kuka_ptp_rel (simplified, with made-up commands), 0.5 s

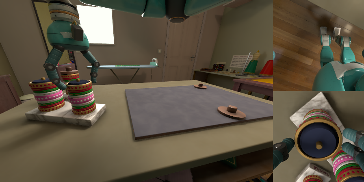R joints 104 45 -69 92 -87 93 146, 505 -58 125, -1 2 -100, -25 97 2, 71, tips 0 -45 145, 12 43 147, -12 43 147. L joints 105 68 -36 124 -57 115 1, 328 179 304, 0 0 -100, 0 -100 0, 126, tips 0 75 145, 12 -74 147, -12 -74 147. Torso joints 435. Base. Head -34 20. Camera 180 -52 192, 78 -53 -34, -56 -83 0

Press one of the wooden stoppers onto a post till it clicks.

R: PTP_REL {A1 1.43, A2 7.40, A3 3.21, A4 6.12, A5 4.35, A6 3.57, A7 0.10}
R: GRIP(71.5)
L: PTP_REL {A1 0.08, A2 -0.09, A3 -0.06, A4 -0.01, A5 0.01, A6 0.00, A7 0.10}
